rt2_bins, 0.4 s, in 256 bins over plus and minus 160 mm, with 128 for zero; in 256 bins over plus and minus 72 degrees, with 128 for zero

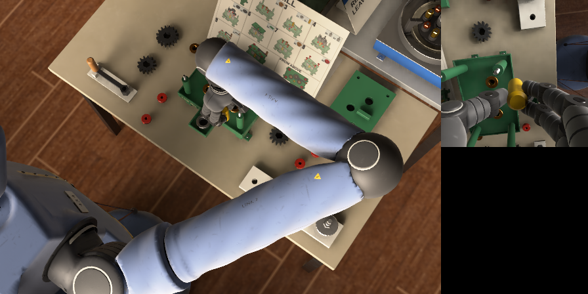R 595 -135 1006, -1 0 -100, -98 17 1, 16, tips 0 -19 176, 15 19 178, -15 19 177. Base. Camera 196 -504 2509, 19 20 -96, 59 -81 -5

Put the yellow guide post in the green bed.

0 155 172 87 128 128 128 253 128 128 128 128 128 128 128 128 128 128 128 128
